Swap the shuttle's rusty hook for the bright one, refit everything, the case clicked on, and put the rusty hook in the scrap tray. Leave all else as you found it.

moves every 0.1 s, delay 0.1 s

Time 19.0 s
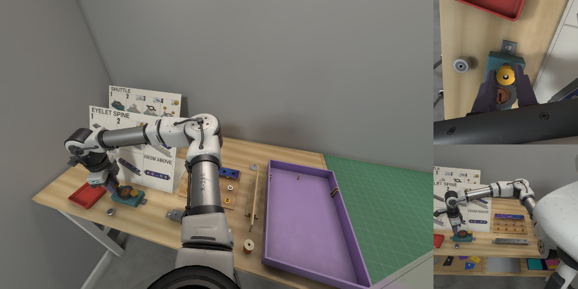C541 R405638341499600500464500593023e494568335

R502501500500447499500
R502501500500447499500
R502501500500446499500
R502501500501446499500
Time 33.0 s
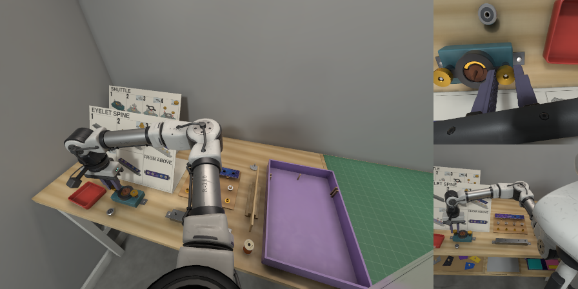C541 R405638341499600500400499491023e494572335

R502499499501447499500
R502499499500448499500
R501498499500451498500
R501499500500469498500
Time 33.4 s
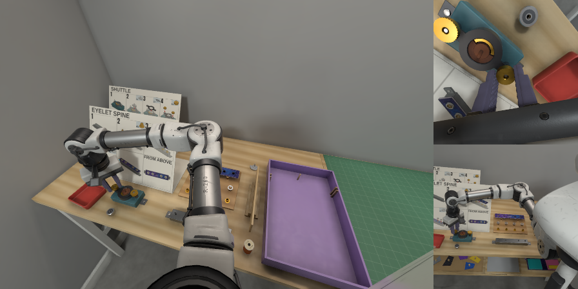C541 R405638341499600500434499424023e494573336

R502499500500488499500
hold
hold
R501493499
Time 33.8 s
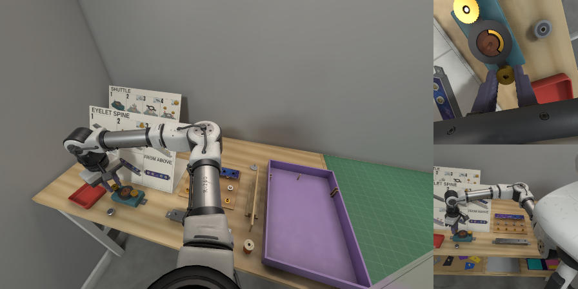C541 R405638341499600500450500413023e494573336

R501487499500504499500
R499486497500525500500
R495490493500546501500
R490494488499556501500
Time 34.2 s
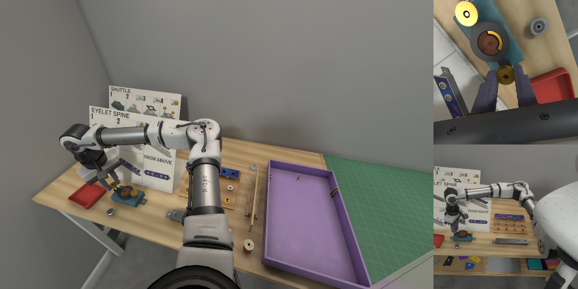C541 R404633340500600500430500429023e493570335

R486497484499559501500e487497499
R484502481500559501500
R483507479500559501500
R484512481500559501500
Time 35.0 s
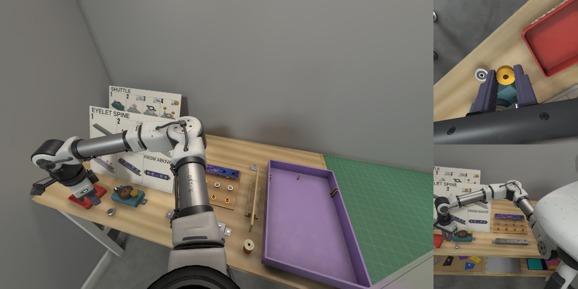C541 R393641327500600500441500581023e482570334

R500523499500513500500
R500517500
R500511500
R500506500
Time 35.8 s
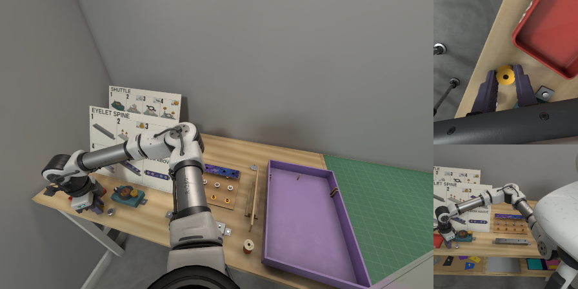C541 R393650326500600500459500591024e480574334

hold
hold
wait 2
R500492500500525500500
R500483500500549500500
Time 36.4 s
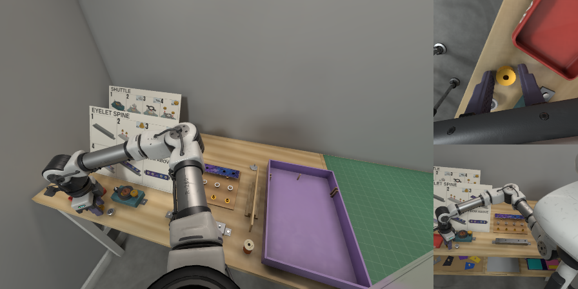C541 R393650326500600500463500593034e481573334

R504473501500558501500
R509467503500559501500
R520467505499559501500
R529470507499559501500
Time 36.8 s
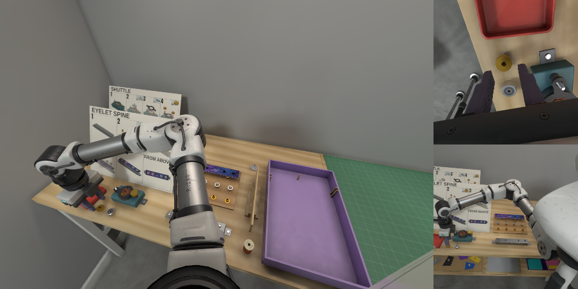C541 R396638327500600500547500589034e486563334

R536478510499559500500
R540486512499559500500
R543494512500559500500e541491496
R542501512500559500500e540498496
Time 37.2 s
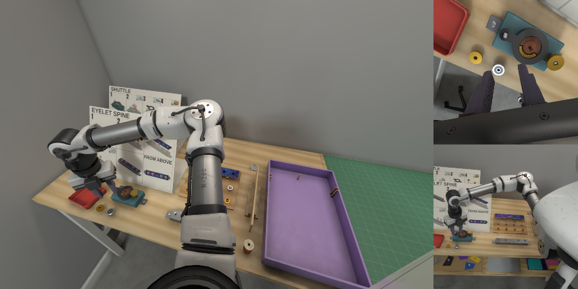C541 R412630332499600500598501521034e503555332

R534510510499559500500e531499496
R525517507499559500500
R513520504500559500500
R504520502500555500500
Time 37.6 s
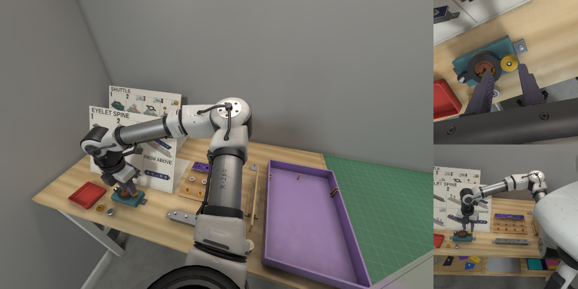C541 R425635335500600500578500438034e512554330

R500512500500534500500
R500504500500513500500
hold
hold
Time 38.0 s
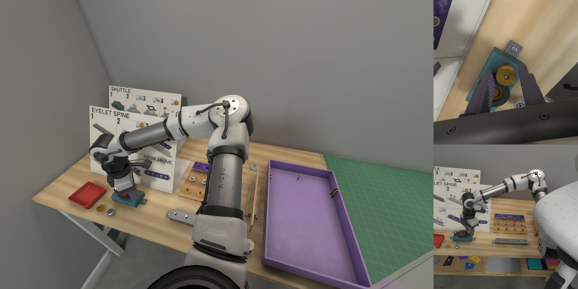C541 R425639335500600500546500411034e511553330

R500500500500499500466
hold
hold
hold
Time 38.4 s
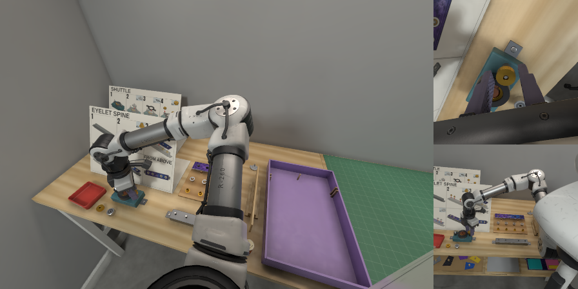C541 R425639335500600500546500411034e511553330

hold
hold
R500500500500496500500
R500500500500477500500
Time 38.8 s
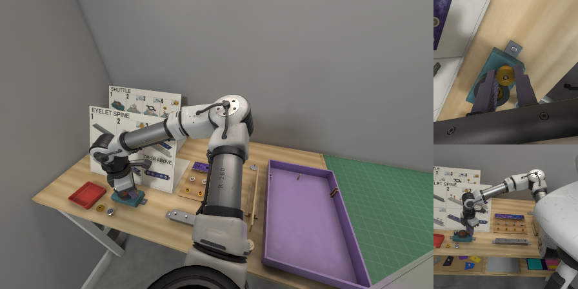C541 R425639335500600500547500412023e511553330

R500500500500456500500
R500500500500446499500
R500500500500444499500
R500500500500444499500
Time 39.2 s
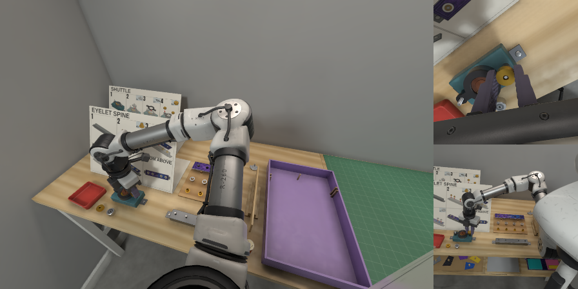C541 R425639335500600500590500457023e512557331

R500500499500444499500
R500500499500444499500
R500500499500444499500e502514503
R500500499500444499500
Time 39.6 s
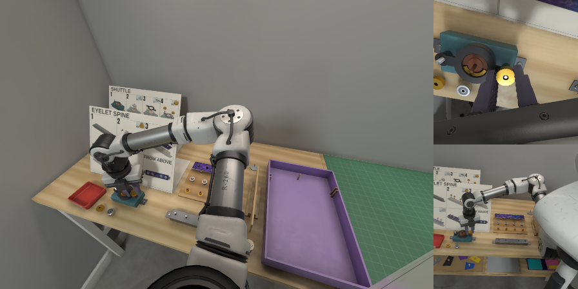C541 R425639335499600500593501538023e513562332

R501500499500444499500
R501500499500444499500
R501500499500444499500
R501500499501444499500
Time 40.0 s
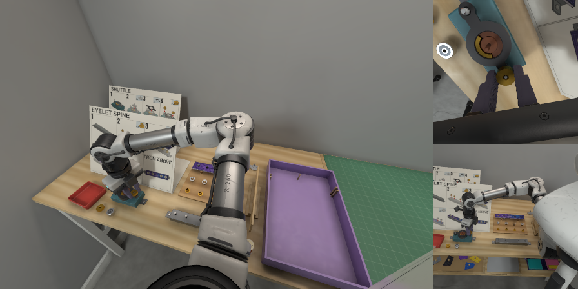C541 R425639335499600500534501594023e514566333

R501501499501444499500
R501501500501443498500
R501501500500443498500
R501501500500444499500
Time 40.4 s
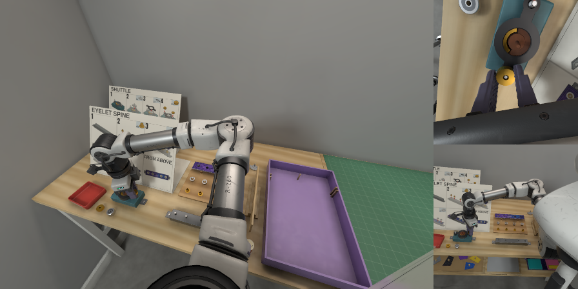C541 R425639335500600500453500588023e514568333

R501501500500444499500
R501501500500444499500
R501501500500444499500
R501501500500444499500
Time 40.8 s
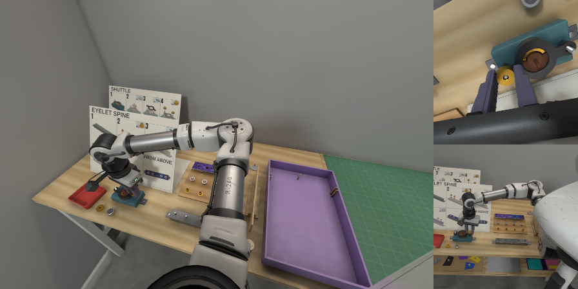C541 R425639335499600500403499524023e515571334

R501501500500444499500
R501501500500444499500
R501501500501444499500
R501501500501444499500
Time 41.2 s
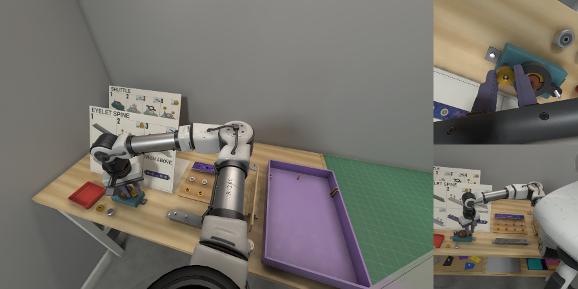C541 R425639335499600499417499445023e515573334

R500501500500448498510
R500501500500467498509
hold
R500501499501498500500
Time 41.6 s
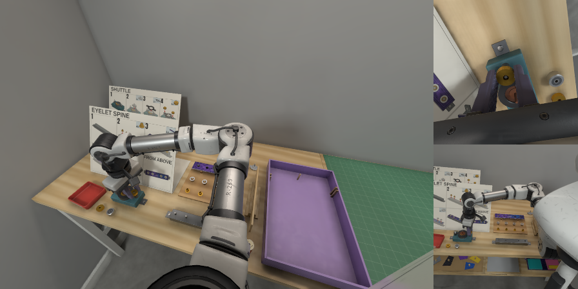C541 R425639335500600499463499407023e515574334

hold
hold
hold
hold
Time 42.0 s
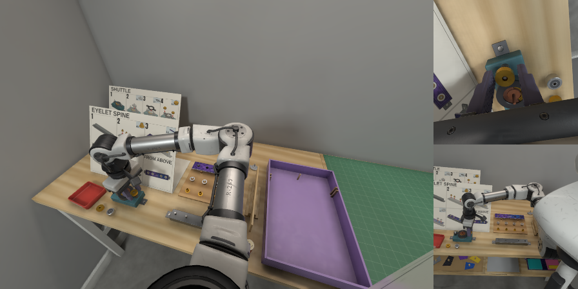C541 R425639335500600500463500407032e515573334

R500500501500522500500e501501500
R500500501500544500500
R500500500500552500500
R500499500500552501500
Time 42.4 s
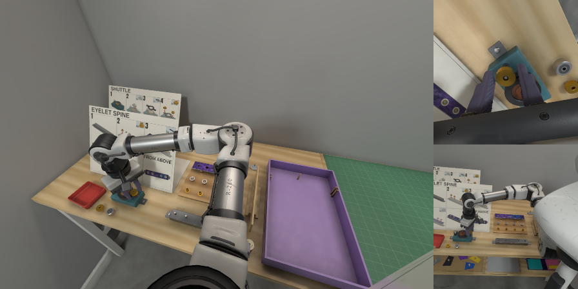C541 R425639335500600500423500437032e514572334

R500500500500552501500
R500500500500553501500
R500500500500553501500
R500500500500553501500
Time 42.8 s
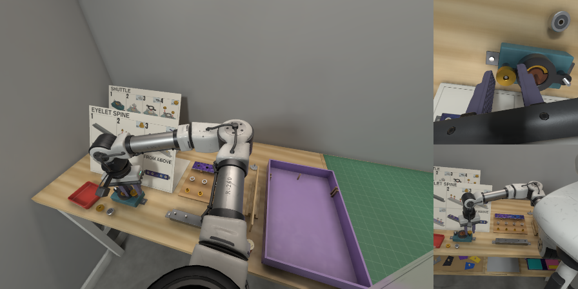C541 R425638335500600500400500510032e514570334

R500500500500553501500
R500500500499552500500
R500500500499552500500e500498500
R500500500500553501500
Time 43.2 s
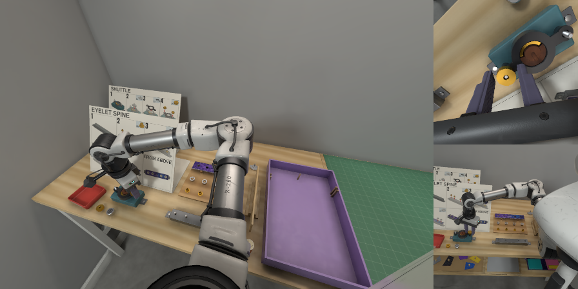C541 R425639335500600499436500577032e514568333

R500500499501553501500
R500500500500553500500
R500499500500552500500
R500500500500552501500
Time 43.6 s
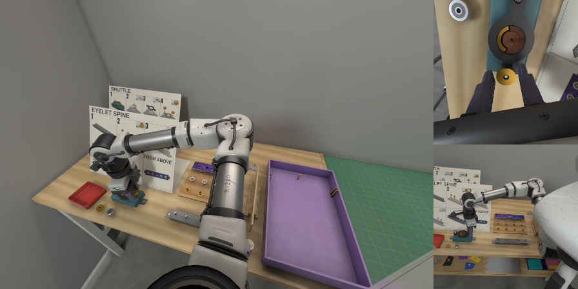C541 R425639335500600500510500600032e514566333

R500500500500553501500
R500500500500553501500
R500500500500553500500
R500500500500552500500
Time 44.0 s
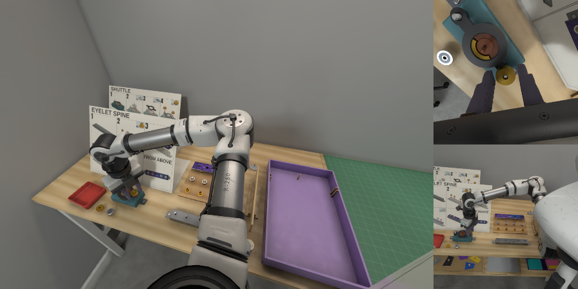C541 R425639335500600500577500563032e513562332

R499499500500552501500
R500500500500553501500e499495499
R500500500500553500500
R500500500500549500500
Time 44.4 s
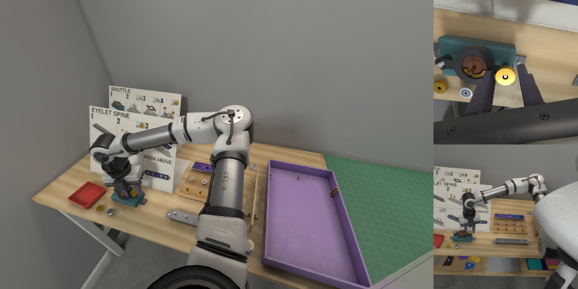C541 R425639335500600500600500490032e512559332

R500500500500531501500
hold
R500500501500502500500
R500500500500500500468
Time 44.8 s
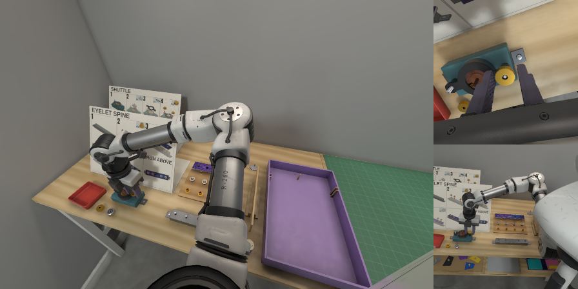C541 R425639335500600500593500463032e512558331

R500500500
hold
hold
hold
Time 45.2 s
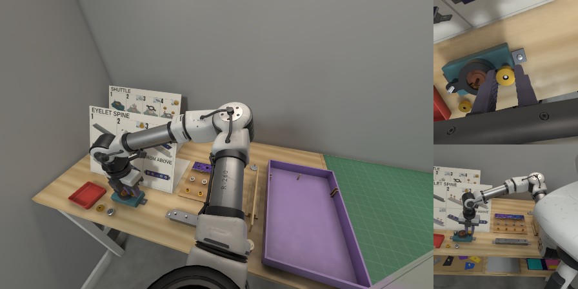C541 R425639335499600500593501463023e512558331

hold
R500500500500496499500
R500500500500478499500
R500500500500459499500
R500500500500449499500
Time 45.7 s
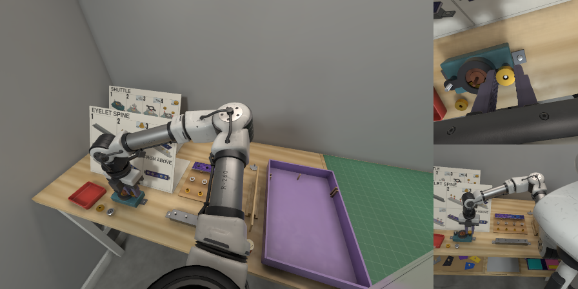C541 R425639335500600500599500485023e513559332

R500500500500447499500
R500500500500447499500
R500500500500448499500
R500500500500448499500
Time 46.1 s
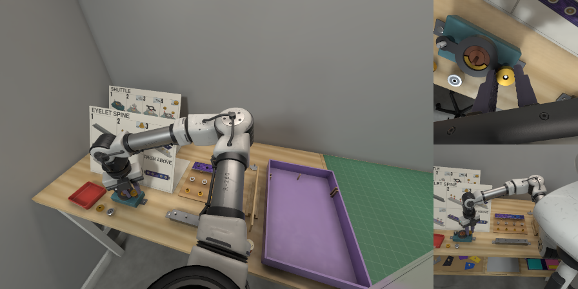C541 R425639335499600500581501559023e514563332

R500500500500447499500
R500500499501447499500
R500500499501447499500
R500500499500447499500
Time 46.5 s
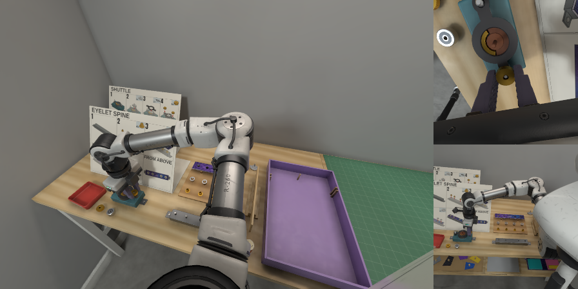C541 R425639335500600500516500599023e514566333

R500500499500447499500
R500500499500447499500
R500500499500447500500
R500500499500448500500
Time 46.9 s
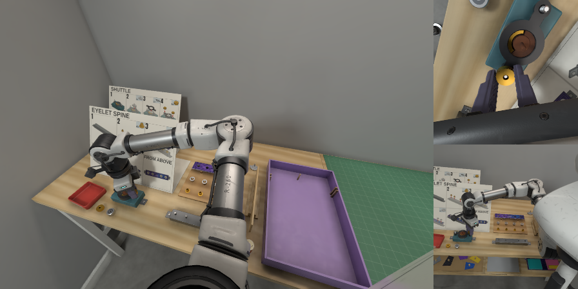C541 R425639335500600500441500581023e514569333

R501500499500448499500e501509501
R501500499500447499500
R500500499500447499500
R500500499500447499500
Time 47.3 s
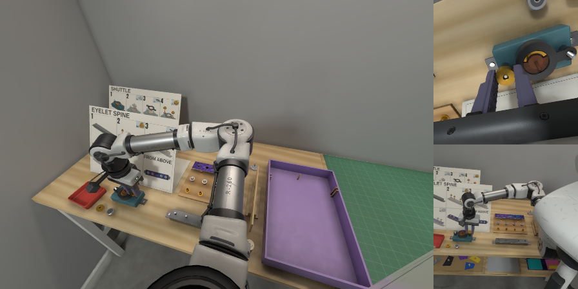C541 R425638335499600500401499516023e515571334

R501500499500447499500
R501500499500447499500
R501500499500447499500
R501500499500447498500
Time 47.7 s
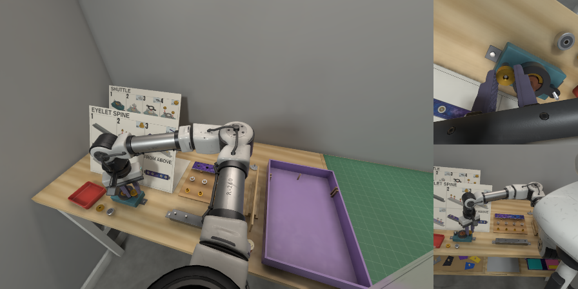C541 R425638335499600500419499441023e515573334

R501500499500451498510
R501500499500469499509
hold
hold
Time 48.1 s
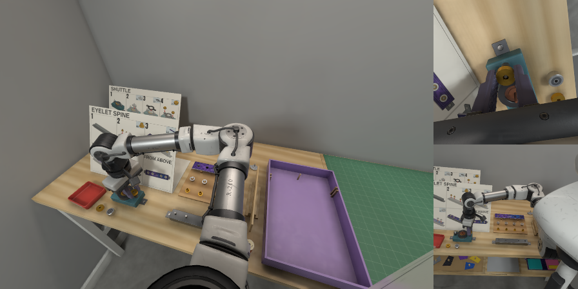C541 R425638335499600500463499407023e515574334

hold
hold
hold
hold
R500500500500522500500
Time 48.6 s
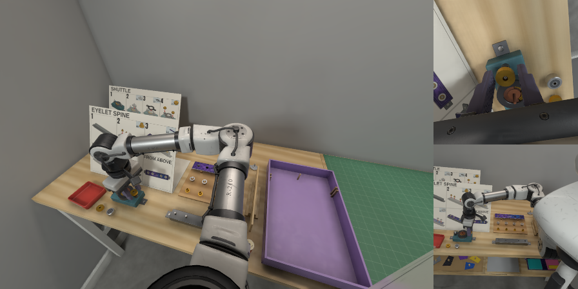C541 R425638335500600500463500407032e515574334

R500500500500543500500
R500500500500552500500
R500500500500553501500
R500500500500553501500e499500500
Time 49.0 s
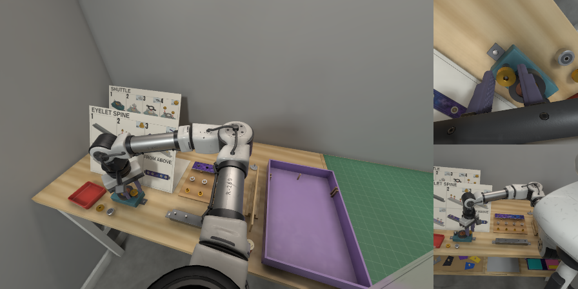C541 R425638335500600500412500453032e515572334

R500500500500552500500
R499500500500552500500
R500500500500553501500
R500500500500553501500
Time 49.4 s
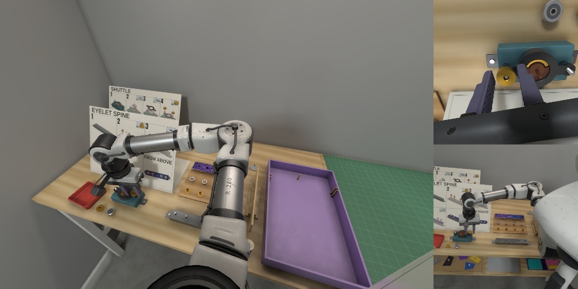C541 R425639335500600500404500529032e514571334

R500500500500553500500
R500500500500553500500
R500500500500552501500
R500500500500552501500
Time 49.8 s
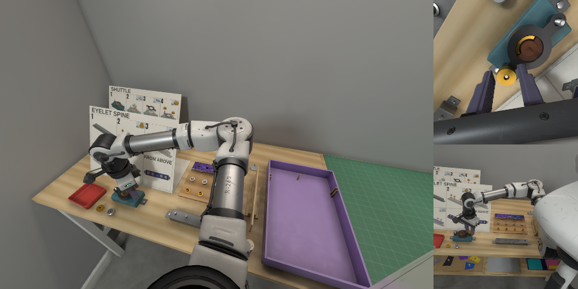C541 R425639335500600500453500588032e514569333

R500500500500553500500
R500500500500553500500
R500499500500553501500
R500500500500553501500
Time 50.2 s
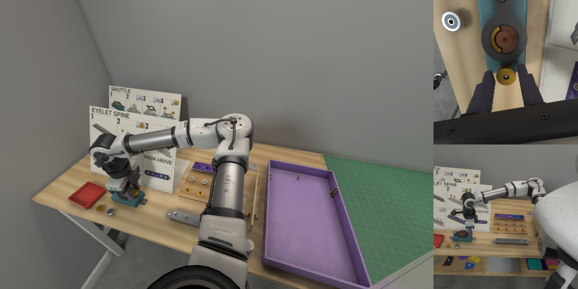C541 R425639335500600500529501596032e514565333

R500500500500552500500
R499500500500552500500
R500500500500553500500
R500500500500553501500
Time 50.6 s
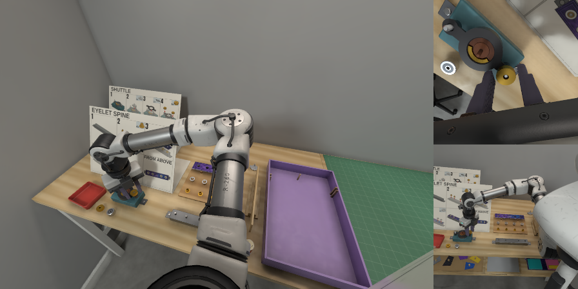C541 R425639335500600500588500547032e513562332

R500500500500552501500e499493498
R500500500500552500500
R500499500500549500500
R500499500500531500500
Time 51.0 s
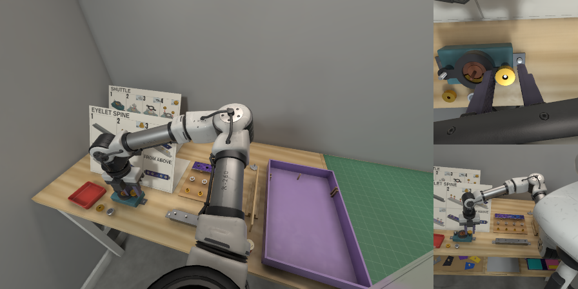C541 R425638335500600500596500473032e512558331

R500500500500512500500
hold
R500500500500500500468
hold
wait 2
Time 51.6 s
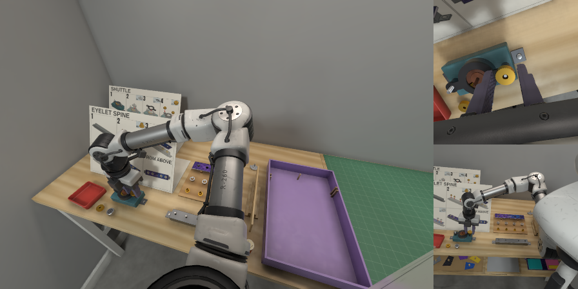C541 R425638335500600500593500463032e512557331

hold
hold
R500500500500496500500
R500500500500478500500
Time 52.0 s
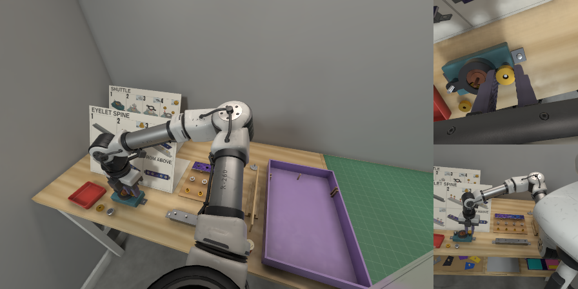C541 R425638335500600500593500464023e512557331

R501500500500458500500
R501500500500449499500
R500500500500448499500
R500500500500448499500
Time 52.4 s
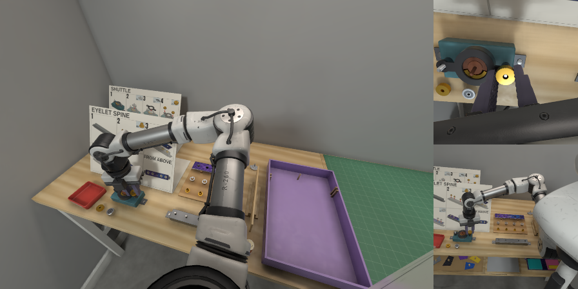C541 R425638335500600500597500523023e513561332

R500500500500447499500
R500500500500447499500
R500500500501447499500
R500500500501447499500e501511502
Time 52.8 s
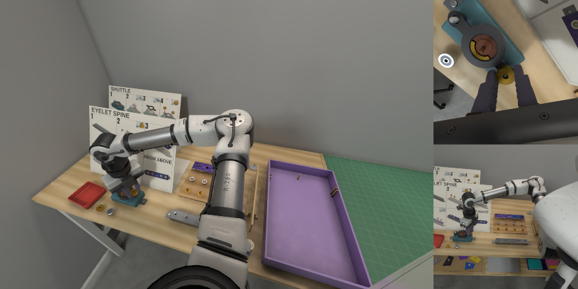C541 R425638335500600499553501585023e514564333

R500501500500447499500
R500501500500447499500
R500501499500447500500
R500501499500448500500
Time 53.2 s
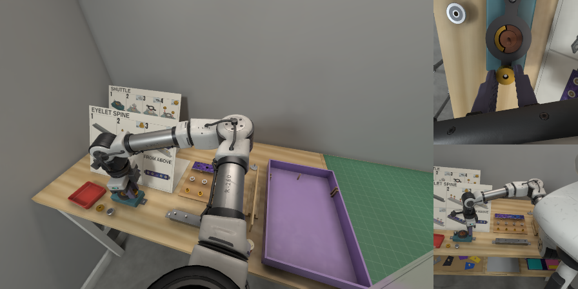C541 R425638335500600500477500597023e514568333

R500501499500448499500
R500501499500447499500
R500501499500447499500
R500501499500447499500
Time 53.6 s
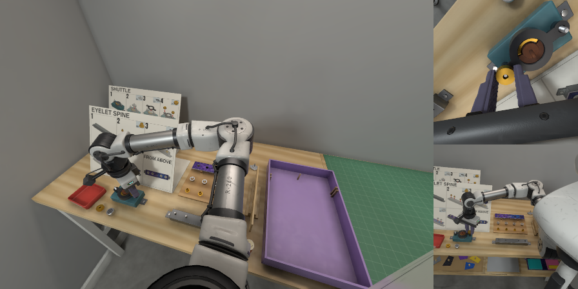C541 R425638335500600500415500553023e514570334

R500501499500447499500
R500501499500447499500
R501501498500447499500
R501501498499447499500
